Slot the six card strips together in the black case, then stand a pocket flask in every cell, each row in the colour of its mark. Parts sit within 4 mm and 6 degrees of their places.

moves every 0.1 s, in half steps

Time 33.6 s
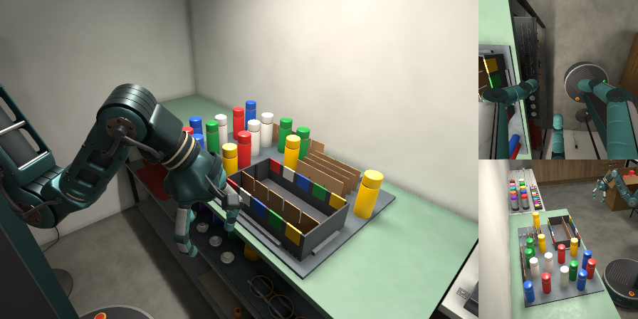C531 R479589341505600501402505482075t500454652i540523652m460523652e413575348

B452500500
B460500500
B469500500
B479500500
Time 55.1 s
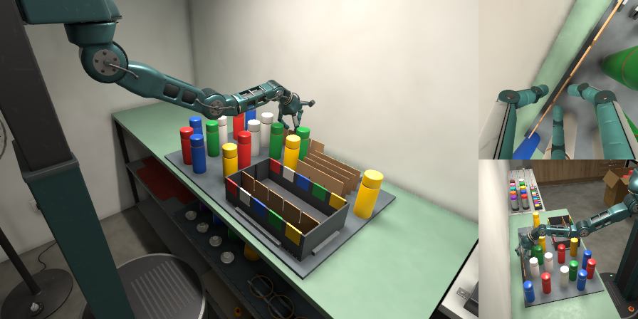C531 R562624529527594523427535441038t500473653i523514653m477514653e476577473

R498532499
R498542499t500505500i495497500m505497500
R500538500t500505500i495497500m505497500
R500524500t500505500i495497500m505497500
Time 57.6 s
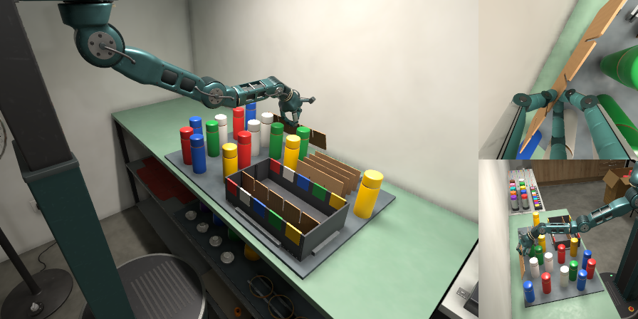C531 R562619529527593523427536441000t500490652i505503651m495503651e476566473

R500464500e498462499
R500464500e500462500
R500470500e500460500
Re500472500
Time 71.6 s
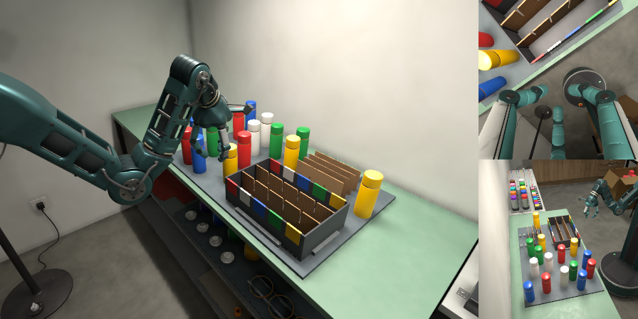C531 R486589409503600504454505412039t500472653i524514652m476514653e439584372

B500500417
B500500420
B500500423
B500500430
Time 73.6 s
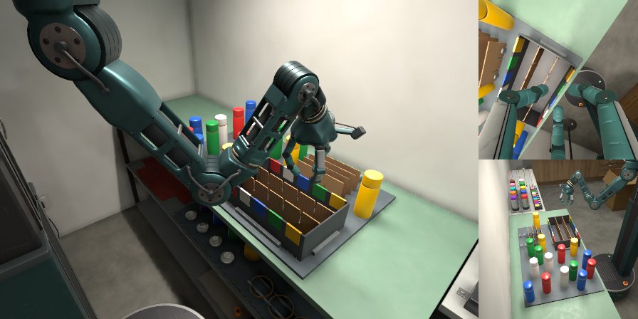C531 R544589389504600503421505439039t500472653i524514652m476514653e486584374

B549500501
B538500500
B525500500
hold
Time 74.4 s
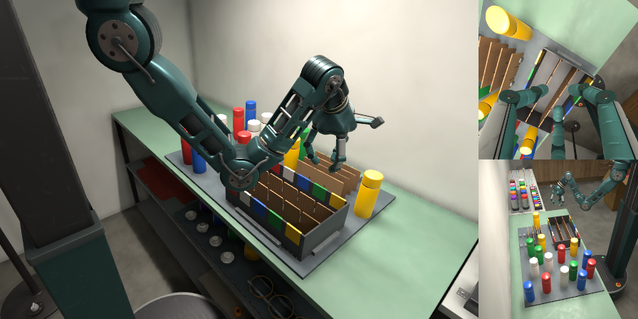C531 R556589399504600503421505439039t500472653i524514652m476514653e499584385

hold
hold
hold
hold
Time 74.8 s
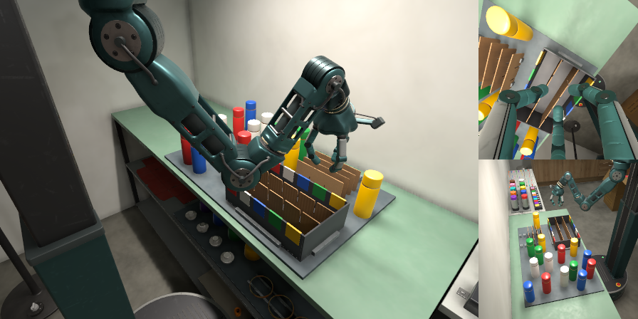C531 R557589400504600503421505439039t500472653i524514652m476514653e499584385

R511506514
R526514533501500498500
R545526559
R558534577504500497500
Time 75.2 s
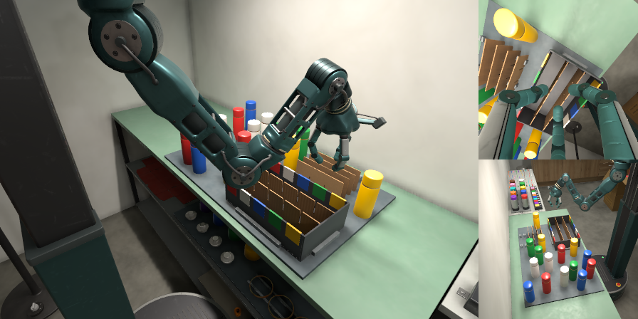C531 R562592405505600503421506439039t500472653i524514652m476514653e500584388

R568538590504500495500
R573540597505500494500
R575542598503500493500
R577544599503500493500
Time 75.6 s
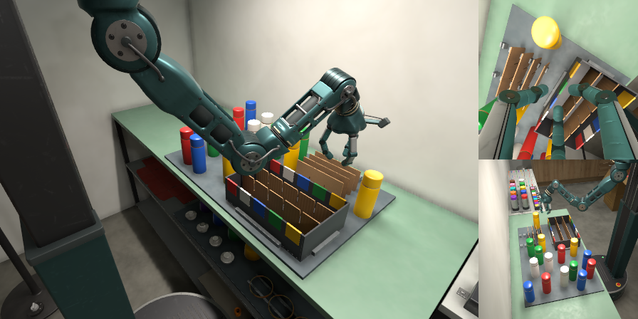C531 R576600424507600505421509439039t500472653i524514652m476514653e504579396

R577544599505500494500
R572548595505500494500
R558564577
R542580556503500495500
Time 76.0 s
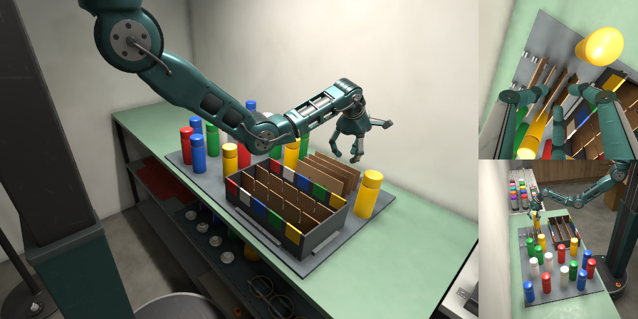C531 R590611443509599508422512439038t500472653i524514652m476514653e511570405

R524574529
R510556511
R504528502
R500512500
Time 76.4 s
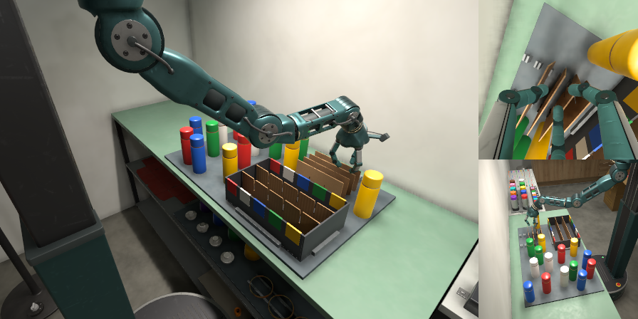C531 R593623447511599508422513439038t500472653i524514652m476514653e512568407

hold
hold
hold
R500516500t500504500i498499500m503498500
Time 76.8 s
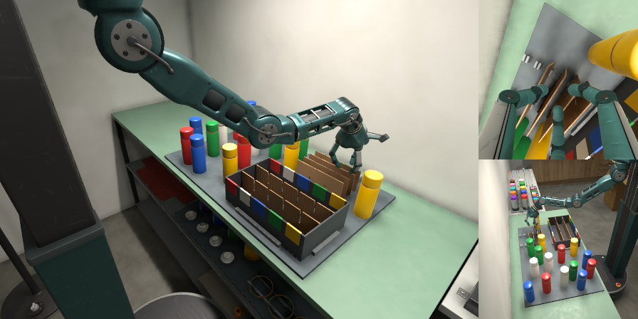C531 R593623447511599508422514439038t500472653i524514652m476514653e512568406

R499534502t500506500i496498500m505497500
R499544502t500506500i496498500
R502540501t500506500i496497500m505497500
R500524500t500506500i496497500m505497500
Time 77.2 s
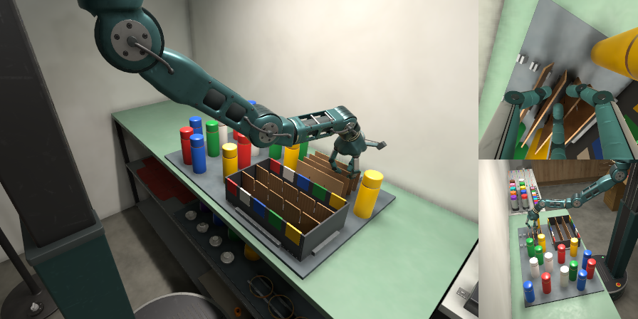C531 R593631447511599508422514439027t500479653i520512652m481511653e513568407

R500510500t500506500i496497500m505497500
Rt500506500i496497500m505497500
Rt500506500i495497500m505497500
Rt500506500i495497500m505497500
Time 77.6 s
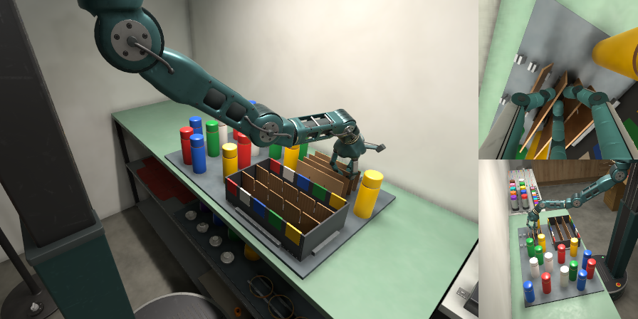C531 R593632447511599508422514439014t500487653i515509653m487507653e513567407

Rt500506500i495497500m505497500
Rt500501499i495497500m505497499
Ri495497500m506496499
Rt500504498i499499499m503498498
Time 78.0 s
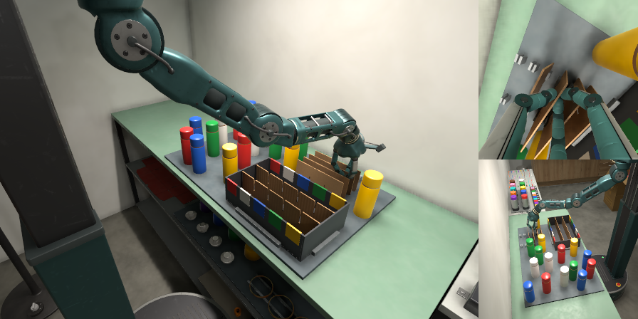C531 R593632447511599508422514439006t500488653i510506653m491505653e513567407

Rt500514494i489494493m512493492
Rt500522489i480488485m522487484
Rt500526484i474485479m528484477
Ri476486481
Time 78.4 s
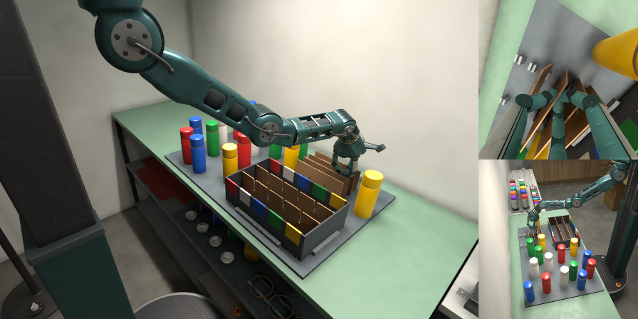C531 R593632447511599508422514439000t500489653i506503650m494503652e513567407

Ri477487481m525485479
R502498501m526485478
hold
R502498501
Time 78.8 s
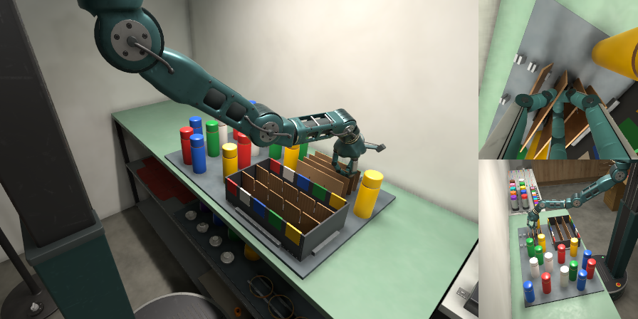C531 R593632447511599508422514439000t500489653i506503650m494503651e513567407

R504498502t500527483
hold
hold
hold
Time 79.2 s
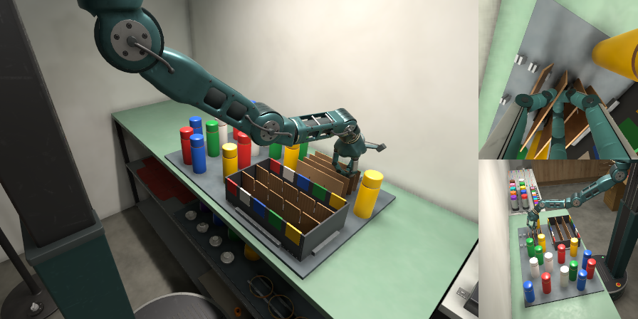C531 R594632447511599508422514439000t500489653i506503650m494503651e513567407

hold
R500496500
R500488500e498490499
R500474500e500474500
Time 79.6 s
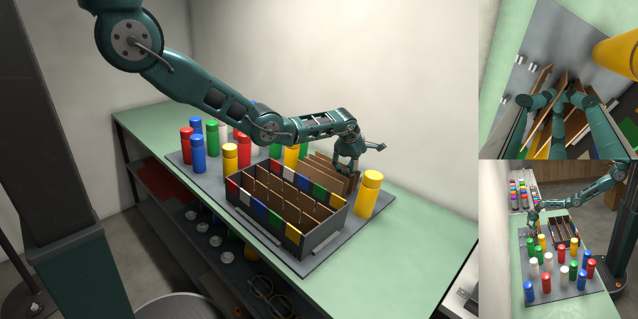C531 R594631447511599508422513439000t500489653i506503650m494503651e513566407

R501460503e500458500
R501448503e498458499
R500444500e498460499
R498448499e497460496
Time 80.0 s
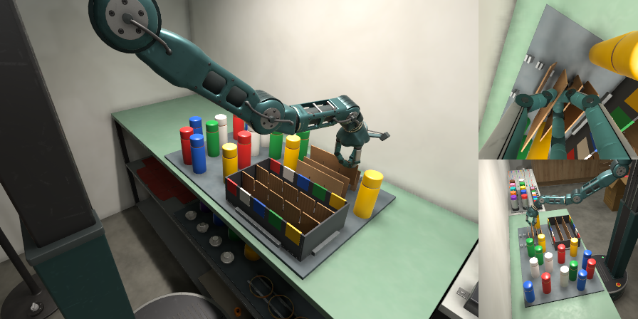C531 R594620448511599508422514439000t500490653i506503650m494503651e513558407

R498456499e499456497
R500458500e501454498
R500458500e501454498
R500456500e501456498
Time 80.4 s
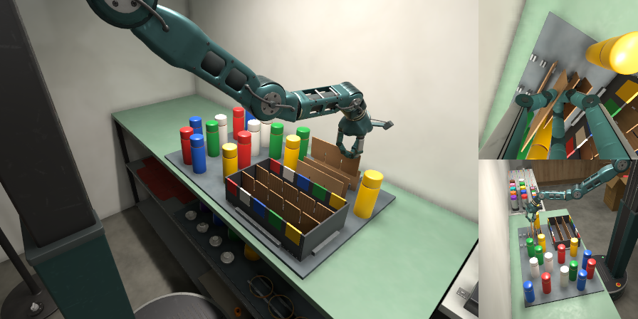C531 R594611447511599508422514439000t500490653i506503650m494503651e513549407

R500456500e501456498
R500458500e501456498
R500458500e500456500
R500458500e500456500
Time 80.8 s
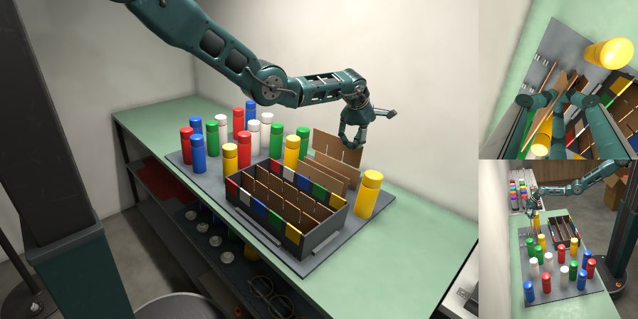C531 R594603447511599508422514439000t500490653i506503650m494503651e513540407

R500460500e500456500
R498472499e503458499
R498486499e503474499
hold
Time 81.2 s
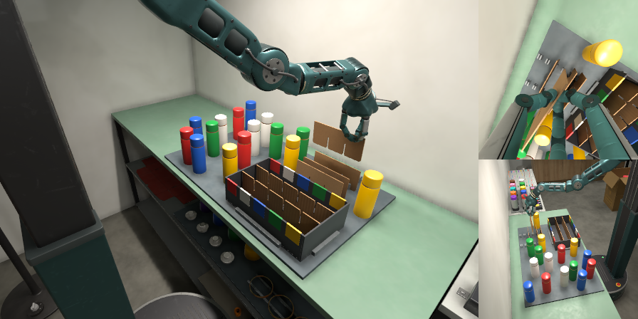C531 R594597447511599508422514439000t500490653i506503650m494503651e513532407

hold
hold
hold
R497478501500496500500
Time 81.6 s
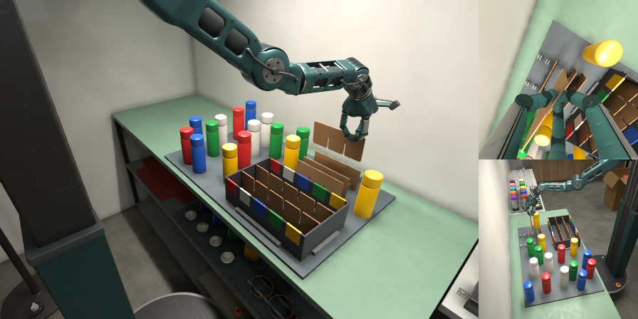C531 R594597447511599508422514439000t500490653i506503650m494503651e513532407

R490458497500492500500
R476452495499478502500
R458464491500464504500
R447482490500452504500
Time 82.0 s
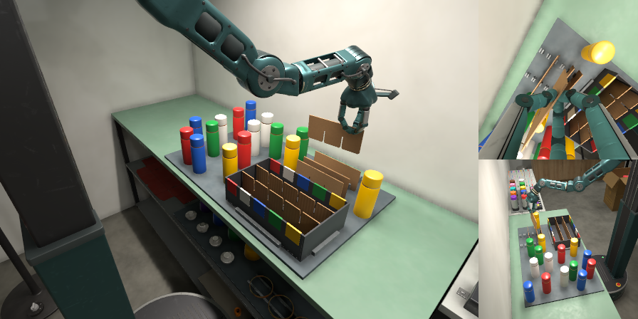C531 R589589447509599510432513428000t500490653i506503650m494503651e510536405

R442500488498448504500
R440512487498446504500
R439516488498444504500
R439516488497444505500
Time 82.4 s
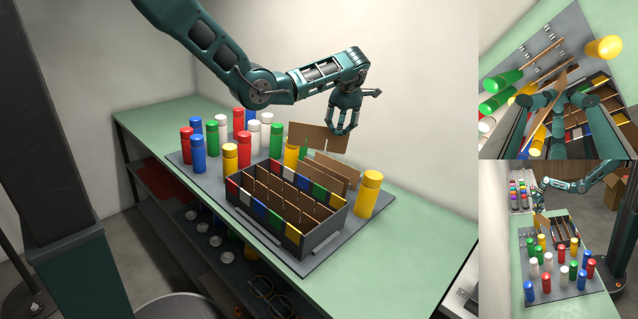C531 R577590444503599511463511408000t500490653i506503650m494503651e506542400

R439516488497446505500
R440516487497446505500
R439518488498444504500
R439516488496444503500
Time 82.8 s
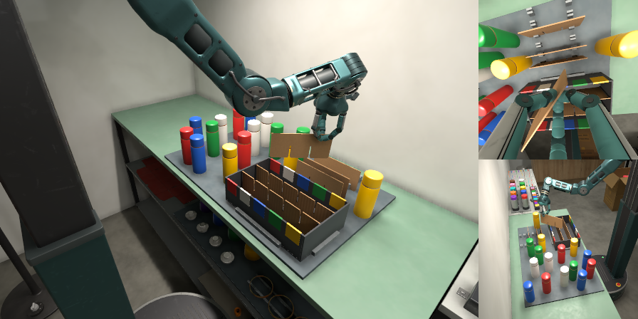C531 R564593442497600509501509400000t500490653i506503650m494503651e503544399

R439516488496444503500
R439516488496446503500
R441516489496446503500
R441520489496448505500
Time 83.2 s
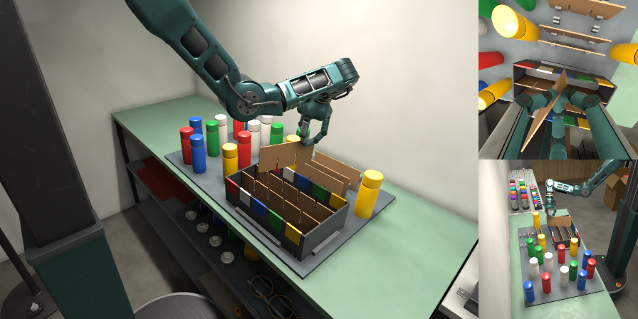C531 R551597439494600505539507408000t500490653i506503650m494503651e500547399

R447524490496454503500
R461534494496466503500
R478538496497480501500
R492526498
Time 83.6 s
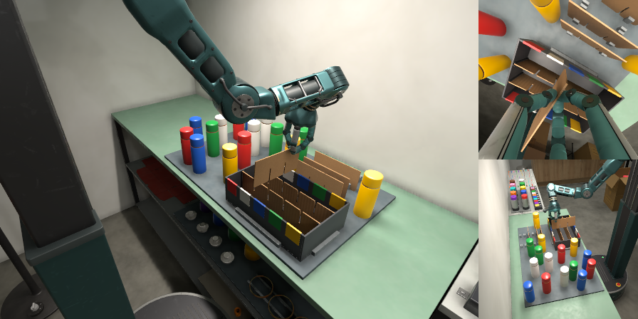C531 R543603438492600501561505421000t500490653i506503650m494503651e497549399

hold
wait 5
R500500500
hold
hold
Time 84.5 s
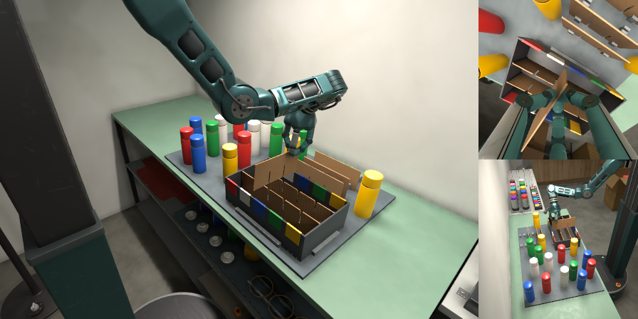C531 R543604437492600500561505421000t500490653i506503650m494503651e497549399

hold
R501500498499500502500
R501500498497500501500
R503504499497500501500
R502516501
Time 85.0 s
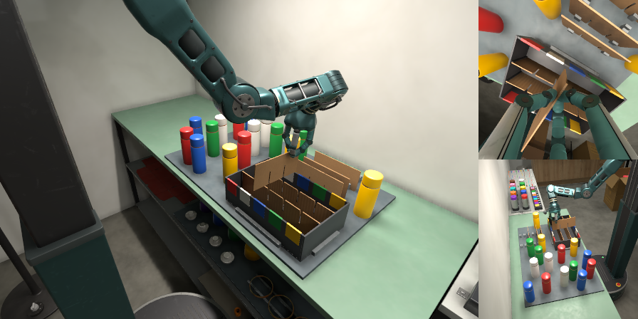C531 R543605437491600499561505421000t500490653i506503650m494503651e497548400

R502528501
R503524504
R505512504
R501504503502498496500
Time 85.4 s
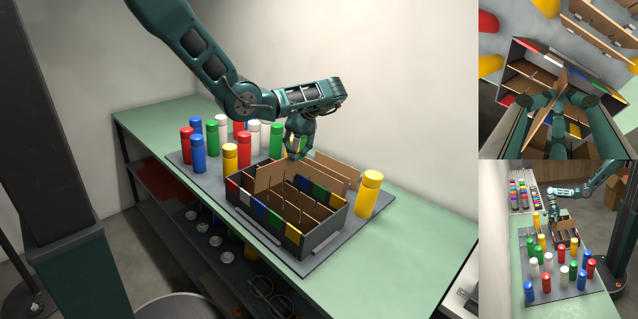C531 R544609438491600499561505421000t500490653i506503650m494503651e498547400

R496504498505498494500
R492504494507500490500
R492506494506502492500
R494516495504500495500
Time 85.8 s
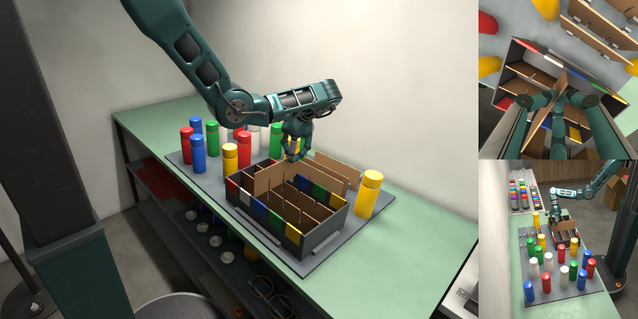C531 R542610437496600503561505421000t500490653i506503650m494503651e494551398

R499524497
R501520498
hold
hold
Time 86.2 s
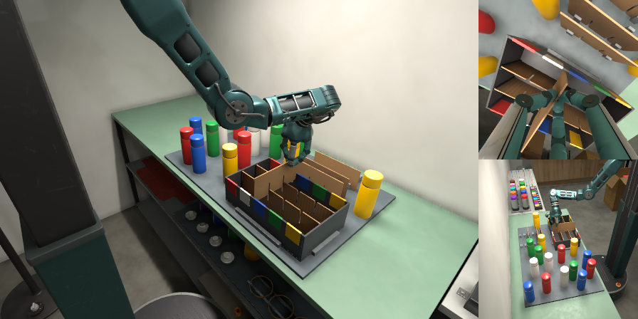C531 R543613437497600504562505421000t500490653i506503650m494503651e494551398

hold
hold
hold
hold
